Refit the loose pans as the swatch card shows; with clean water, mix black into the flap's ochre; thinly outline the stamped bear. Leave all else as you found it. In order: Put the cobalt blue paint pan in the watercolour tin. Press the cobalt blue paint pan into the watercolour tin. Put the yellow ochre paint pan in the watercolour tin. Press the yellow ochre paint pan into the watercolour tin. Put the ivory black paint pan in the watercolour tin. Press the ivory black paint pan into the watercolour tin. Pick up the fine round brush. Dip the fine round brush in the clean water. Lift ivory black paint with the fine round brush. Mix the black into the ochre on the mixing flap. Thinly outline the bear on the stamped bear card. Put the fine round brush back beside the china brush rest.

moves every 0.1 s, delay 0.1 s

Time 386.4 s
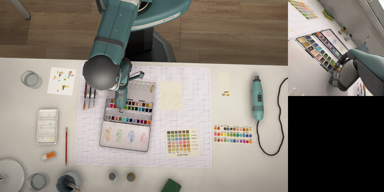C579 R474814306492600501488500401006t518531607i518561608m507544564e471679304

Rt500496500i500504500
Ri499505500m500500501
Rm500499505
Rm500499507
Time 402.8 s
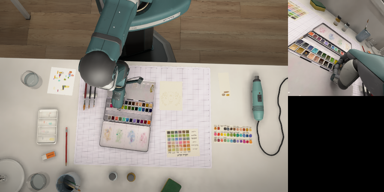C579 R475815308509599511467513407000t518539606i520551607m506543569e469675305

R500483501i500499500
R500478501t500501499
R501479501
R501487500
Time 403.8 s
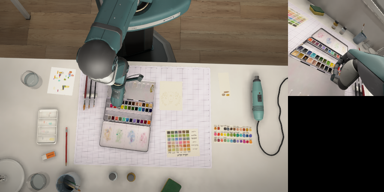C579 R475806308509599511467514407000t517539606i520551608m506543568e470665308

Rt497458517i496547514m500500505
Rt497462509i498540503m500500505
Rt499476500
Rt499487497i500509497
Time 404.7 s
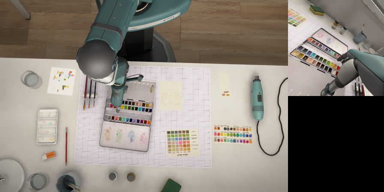C579 R475806308509599511467514407072t515488623i515606624m506543574e470665308

R497499499502494503500t500517502i500483502
R495499499504491504500t500515501i500484501
R493499499505488506500t500510500i500489500
R492498499505486507500t499508499i500489499
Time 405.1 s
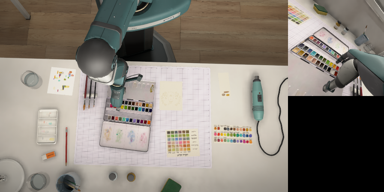C579 R474806308504599515474516405050t516502625i515590626m506543574e470663309

R492498499506485507500t500511500i500488500
R492499499507484506500t500511500i500488500
R492499499506484506500t500511500i500488500
R492498499506484506500t500509500i500488500
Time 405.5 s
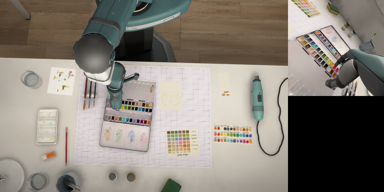C579 R470805308492597522492522403034t515511625i515578625m506543574e469660311

R492498500506484506500t500509500i500488500
R491499500506484505500t500510500i501489500
R491499500506484505500t500511500i500494500
R492499500506484505500t500509500
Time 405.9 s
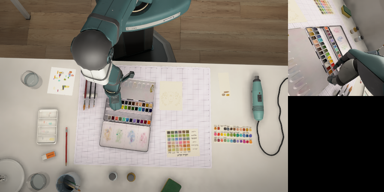C579 R466805308475593527515532406013t515525625i515562626m506543574e468658312

R492499500506484504500t500506498i501492498m500500499
R491499500506484504500t500504500i500498500m500501500
R491499500505484504500t500507498i501494498m500500499
R491499500505483504500t501515495i502488495m500500497
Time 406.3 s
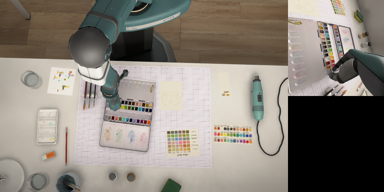C579 R462804308464589528533540414001t515534624i516556625m506543574e467657313

R491498500506483503500t500501500i500499500m500500501
R491498500506483503500t501504499i501496499m500500499
R491499501505483503500t500498501i500502501m500500497
R491499501505483503500t500497501i499506501m500500501
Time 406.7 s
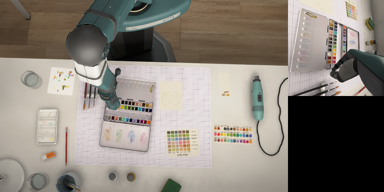C579 R457803308451584524552550431000t515539623i517552624m506544573e466656314

R490499501505483502500i499506502
R490498501506484502500i499504501m500500502
R490498501506483501500m500500501
R490499501505483501500
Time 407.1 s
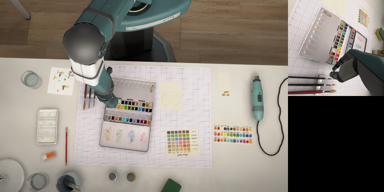C579 R453803308443580516566557451000t515537624i516558626m506543574e464655315

R490499501505483501500
R490499501505484501500
R491500501504485500500
R493506501503489500500
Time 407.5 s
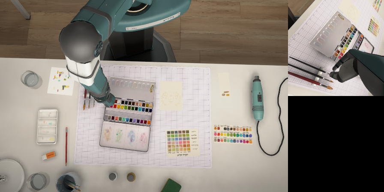C579 R449802308438578507575561473000t515536624i516558625m506543574e462655316

R495512501502493500500
R497516501
R499516500
R500510500
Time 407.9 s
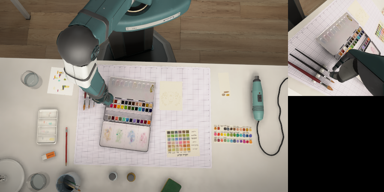C579 R446806308438578502577562484000t515536624i516558625m506543574e459660315

hold
hold
hold
R498503499500499500500
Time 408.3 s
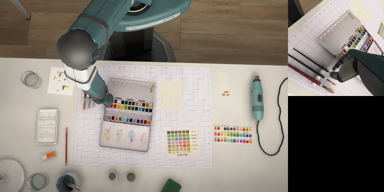C579 R446809308438578502577562484000t515536624i516558625m506543574e459662314

R496506498
R495507499
R496506499
R497504499
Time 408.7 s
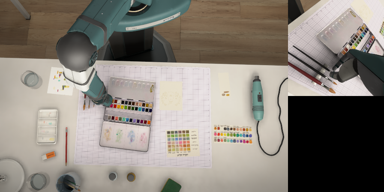C579 R445812307438578502577562485000t515536624i516558625m506543574e458664313

R497503500
R497502501
R497501501
R498501500
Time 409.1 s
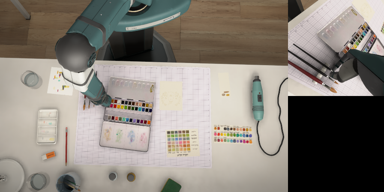C579 R443813307437578502577562485000t515536624i516557625m506543574e456665313

hold
Ri500502501
hold
hold
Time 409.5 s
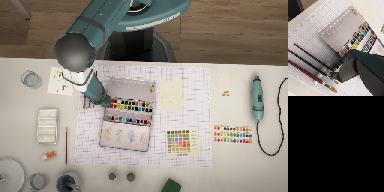C579 R443813307437578502577562485000t515536624i516556625m506543574e456666313

Ri499503501
Ri499504501
hold
R500500500
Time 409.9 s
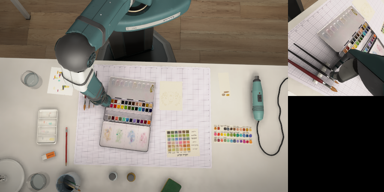C579 R443813307437578502577562485000t515536624i516556625m506543574e456666313

Ri499505501
R500500500
hold
Ri499505501
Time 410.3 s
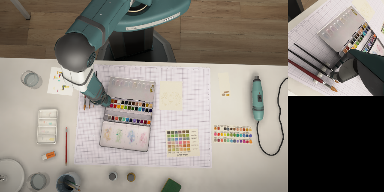C579 R443813307437578502577562485000t515536624i516557625m506543574e456665313

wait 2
Rt500504501i500497501
Rt500504500i501496500
Rt500505500i501494500
Rt500502499i501497499
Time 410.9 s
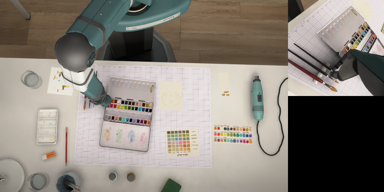C579 R443812307437578502577562485000t515538625i516556626m506543574e456665313

Rm500500499
Ri500498499
hold
hold
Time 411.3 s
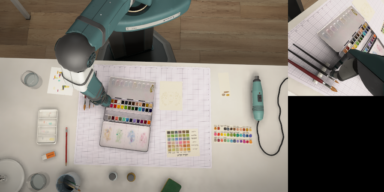C579 R443813307437578502577562485000t515538624i517554626m506544574e456666313

R500494500
R500488500
R500485500
R500486500
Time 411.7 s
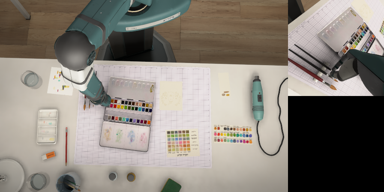C579 R443810307437578502577562485000t515538624i516554626m506544573e457663314

R500492500
hold
hold
R500495499500502500500
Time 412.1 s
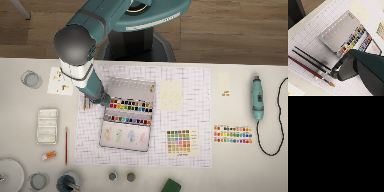C579 R443806307437578502577562485000t515538624i516554626m506544573e457659316

R500491498500505500500
R499491497499510500500
R499493496498514500500
R499494495497516500500
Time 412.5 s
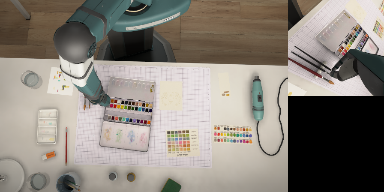C579 R443804306438578506576562478000t515538624i516554626m506544573e458657317

R499494494497518499500
R499493494497518499500
R499493494496518499500
R499494494496518499500
